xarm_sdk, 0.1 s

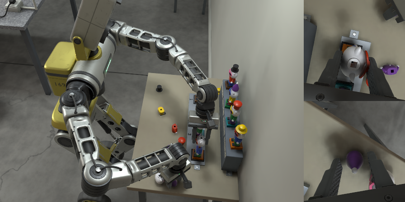R 432 -313 20, 0 0 -100, -68 -74 0, 42. L 513 -174 124, 2 -34 -94, -100 -4 0, 39. Base. Camera 432 -844 1110, -11 64 -76, 99 17 0
right.set_servo_cartesian([431.9, -313.5, 20.2, 179.8, 0.0, -42.7])
right.set_gripper_position(327)
left.set_servo_cartesian([513.2, -174.1, 124.0, -179.9, -19.9, -87.5])
left.set_gripper_position(300)
base.move(0.0, 0.0, 0.0)

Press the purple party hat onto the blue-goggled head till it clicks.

right.set_servo_cartesian([431.8, -313.3, 15.9, 179.9, 0.0, -42.7])
left.set_servo_cartesian([513.2, -174.1, 106.1, -179.9, -19.9, -87.5])
left.set_gripper_position(266)
base.move(-0.2, 0.0, 0.0)
